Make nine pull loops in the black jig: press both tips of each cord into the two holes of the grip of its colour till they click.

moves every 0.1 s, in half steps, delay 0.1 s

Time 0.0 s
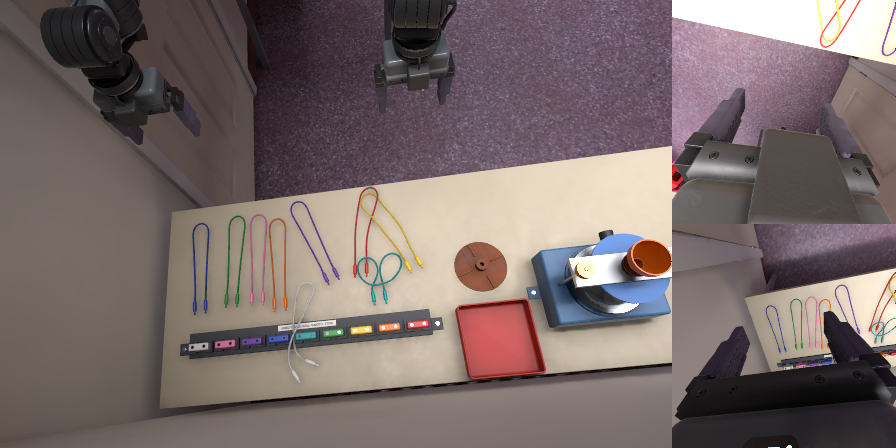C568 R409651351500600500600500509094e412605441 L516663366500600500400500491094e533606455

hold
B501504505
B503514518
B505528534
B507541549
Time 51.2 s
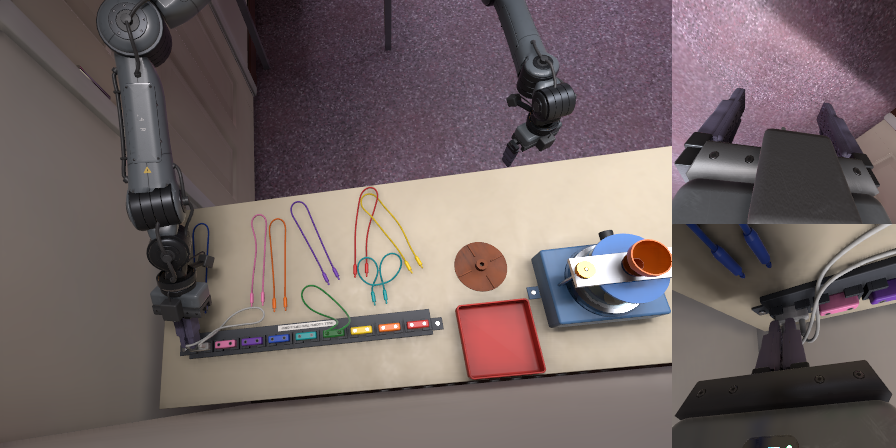C568 R403710267494571430600500491006e404625383 L594760391500600500410500456094e579702480

hold
R502522508
hold
hold
R503514505
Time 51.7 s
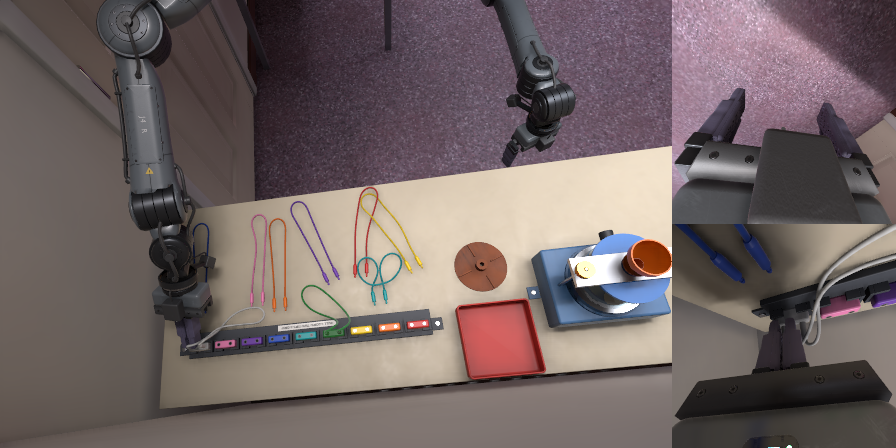C568 R403711267494570429600500491006e404625383 L594760390500600500410500456094e579702480

R501508502507500501510
R501506502506500499508
hold
hold
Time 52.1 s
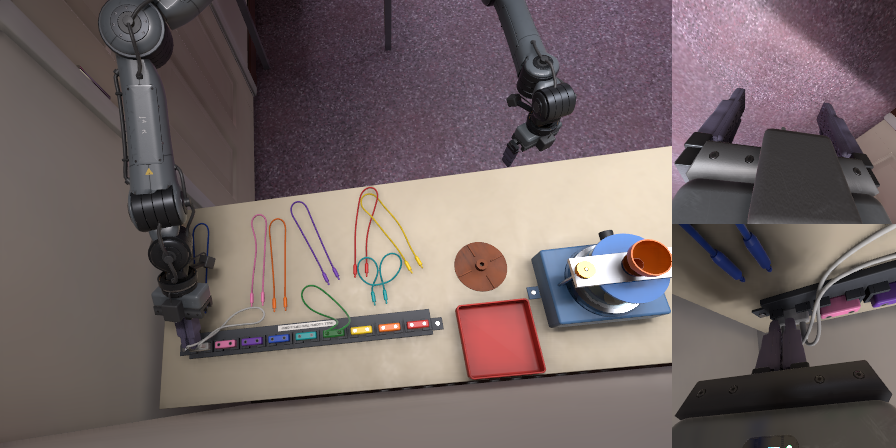C568 R403711267494571430600499491006e404625382 L595760391500600500410500456094e579702480

hold
hold
R503500501500498500500
R503496505501498502500
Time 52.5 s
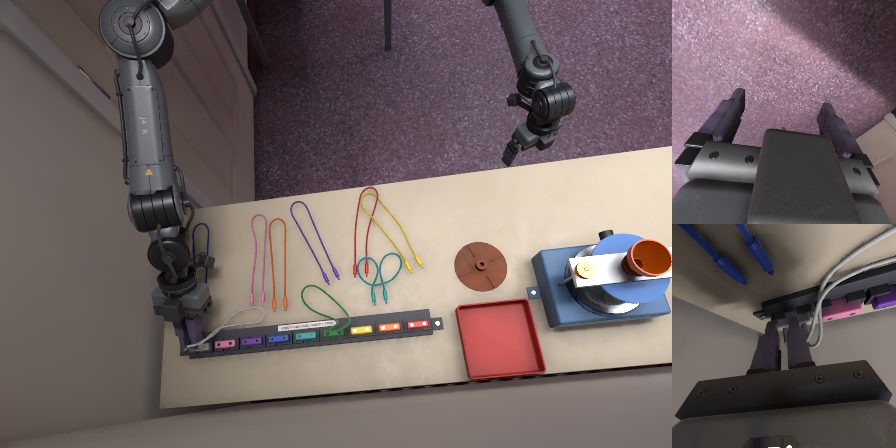C568 R403711267494572431600500491014e405625382 L595760391500600500410500456094e579702480

R505490513500496504500
R514482526502486515500
R530478538506474527500
R552478544511460540500
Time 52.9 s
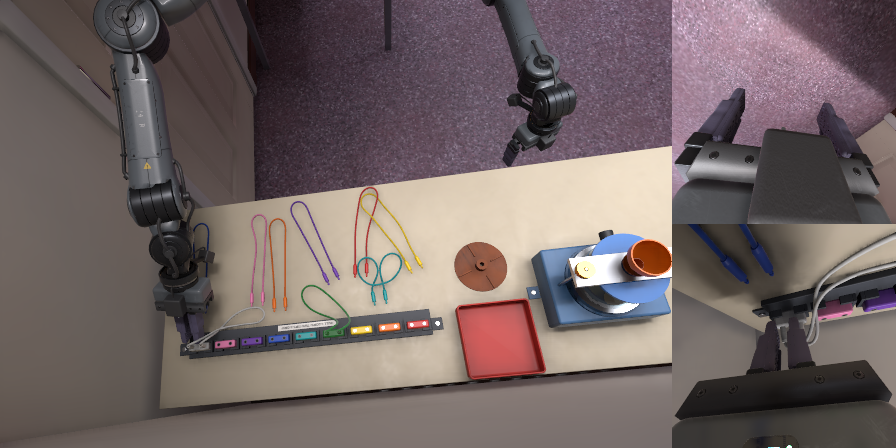C568 R406708271494572431600508499014e400623387 L595760391500600500410500456094e579702480

R574482546512448551500
R585486542512436559500
R588492539512430564500
R591498532511424565500
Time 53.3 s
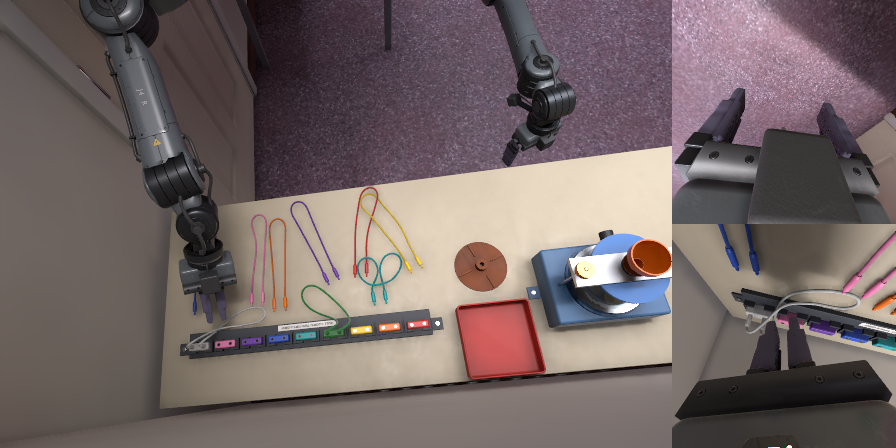C568 R421705281492575434580544540014e398621390 L595760391500600500410500456094e579702480

R592500527508420564500
R593500524506420565500e518490474
R595500523505420568500
R598498521505420568500
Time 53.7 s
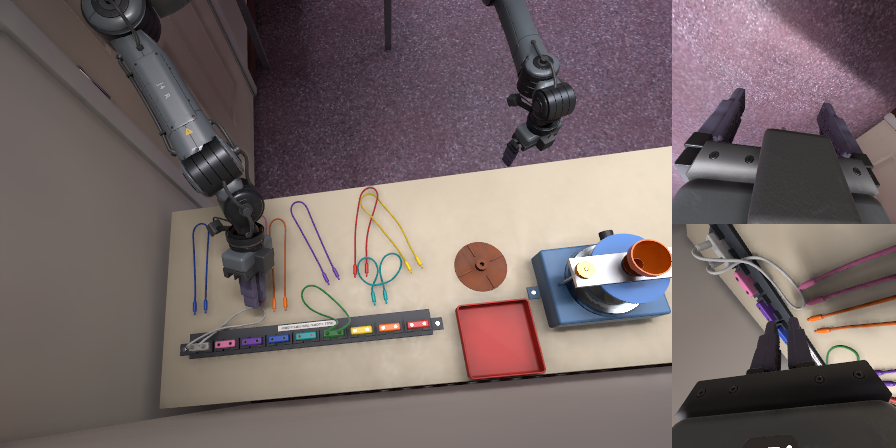C568 R442704287494575434515566574014e402620385 L595760391500600500410500456094e579702480

R600502525505420568500
R605502524504420566500
R605502524504420566500
R603504525500420566500e558480452
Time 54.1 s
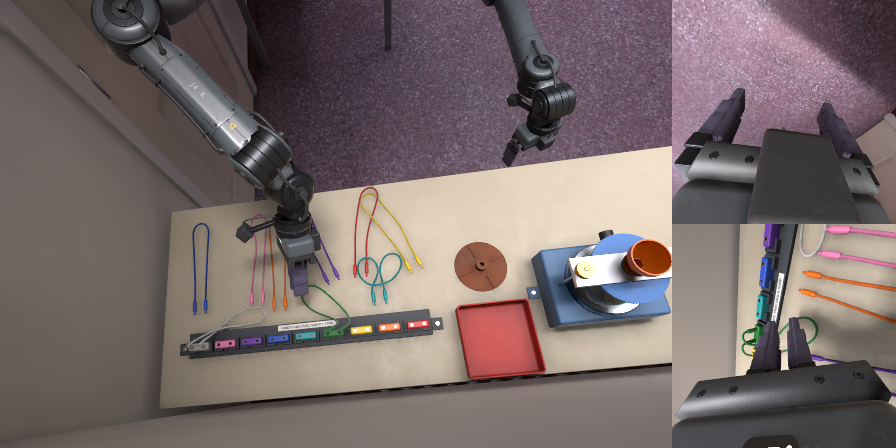C568 R464704293496575433440551561014e411618376 L595760391500600500410500456094e579702480

R601506526494420563500e548492460
R595510527486422558500e534508474
R582514528482428551500e518522490
R558510523484446536500
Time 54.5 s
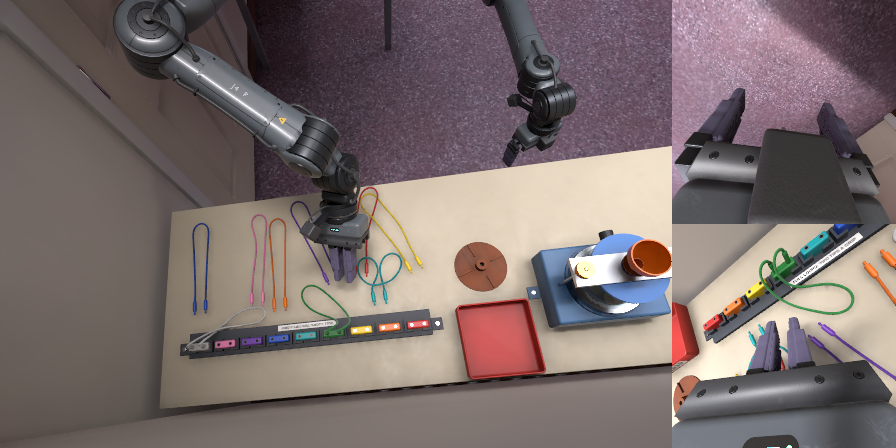C568 R488707299505568427401510503014e420619369 L595760391500600500410500456094e579703480

R535506513488466520500e496512500
R516502505494482510500e496506502
Re495506503
R502500499
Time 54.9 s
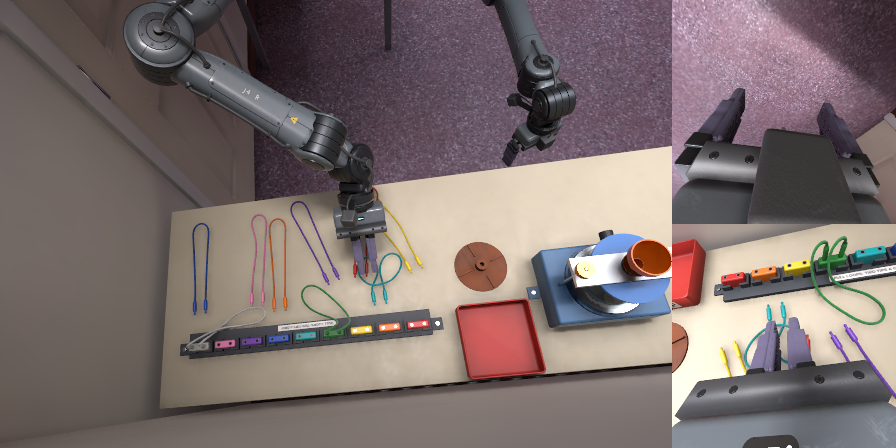C568 R493707301510565424401499486014e419621370 L595760391500600500410500456094e579702480

hold
R501500497499500498500
R502504487
R502512474
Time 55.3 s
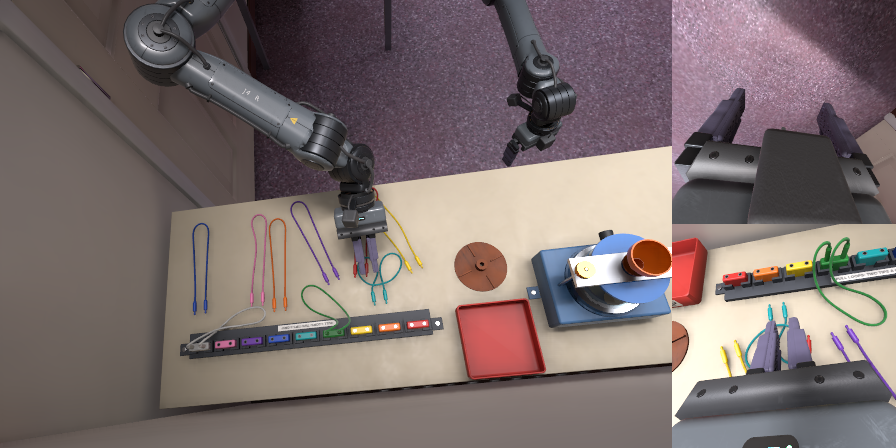C568 R493707301511564424401500486014e420621369 L595760391500600500410500456094e579702480

R506522458
R508528448500498500500
R506530458
R503528476e527506487
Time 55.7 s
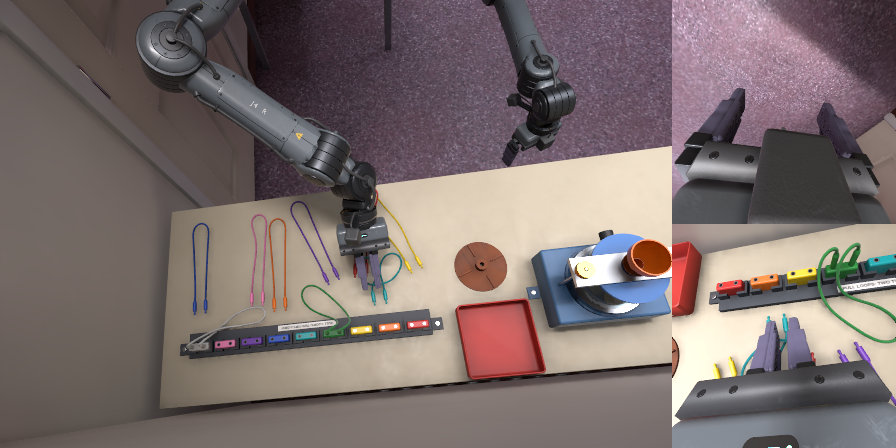C568 R494712291511564424401500486014e426623366 L595760391500600500410500456094e579702480

R501520490
R500512496
R500508500
hold
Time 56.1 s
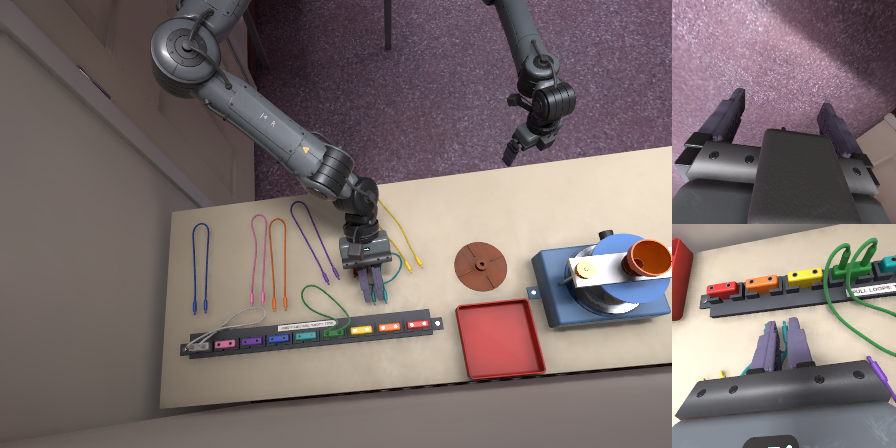C568 R495716289511564424401500486014e428624365 L595760391500600500410500456094e579702480

hold
R500504500500500500486
hold
hold
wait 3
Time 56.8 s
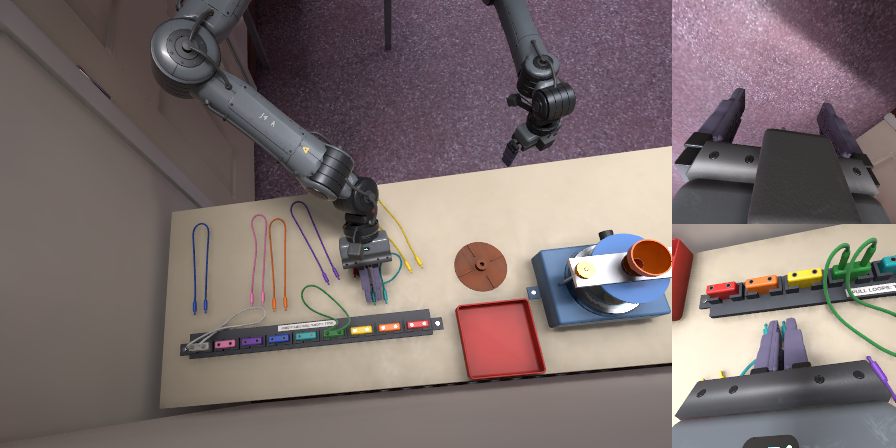C568 R494716289511564424401500486006e428624365 L595760391500600500410500456094e579702480

hold
hold
R500496500502504495500
R497484499504512486500
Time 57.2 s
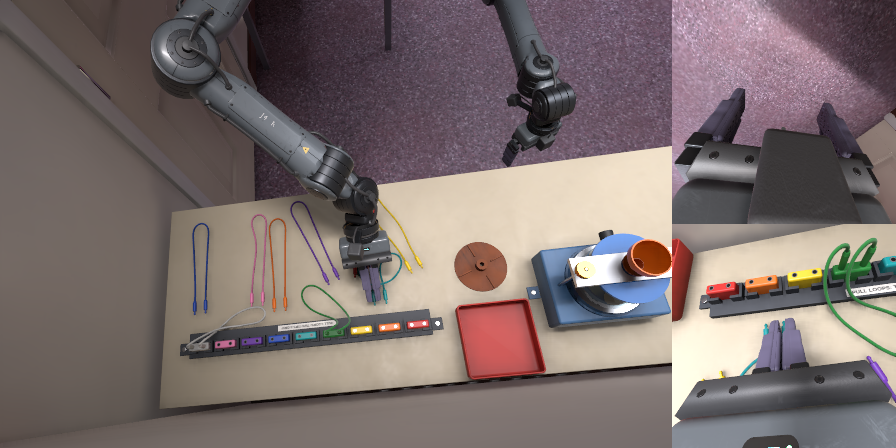C568 R495716289511564424401502487006e428624365 L595760391500600500410500456094e579702480

R490468499507528471500
R484456495511544453500
R476456493514558438500
R470462491515568428500
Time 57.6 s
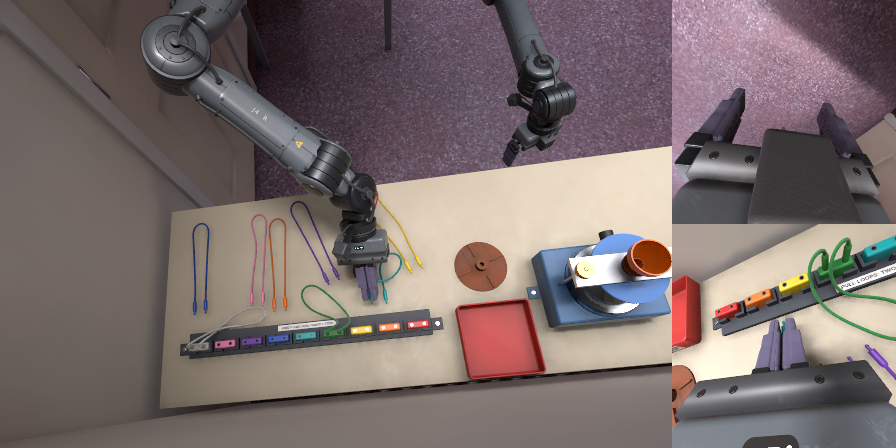C568 R491708288510566426408534518007e422624368 L595760391500600500410500456094e579702480

R466476492514572426500
R466486492514574426500e480504513
R463492491514574426500e483506514
R460492490512576427500e481508515
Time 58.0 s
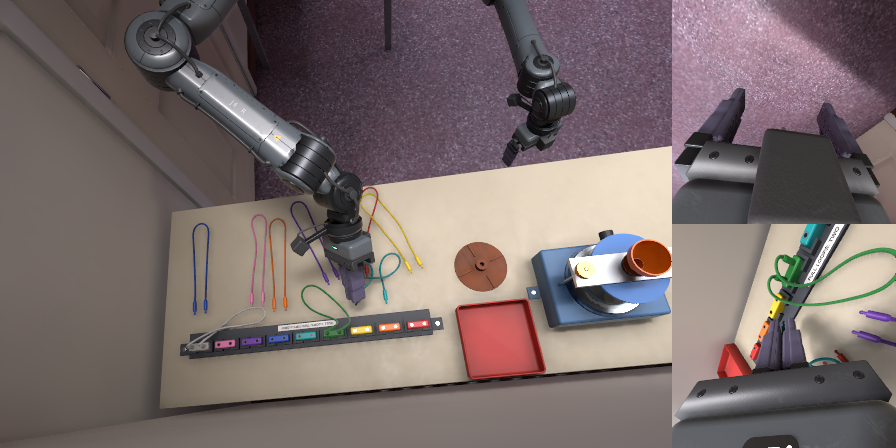C568 R483704286508569429462568562007e416626372 L595760391500600500410500456094e579703480

R458496491513576429500e483508514
R460496490513576429500e486504512
R461496492511578430500e483502511
R458494491510580431500e486504512
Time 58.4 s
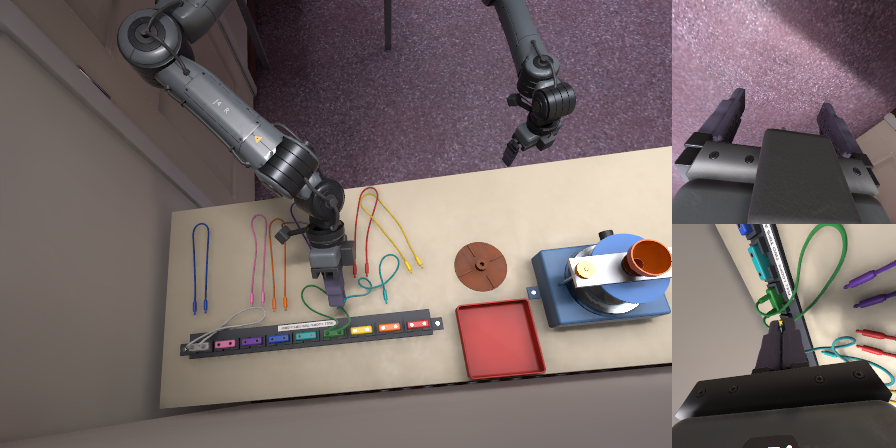C568 R475703284505573432540561568007e413627375 L595760391500600500410500456094e579702480

R457498489510580431500e488506511
R459500484510578431500e489502509
R466506475509572438500
R472512465507566446500
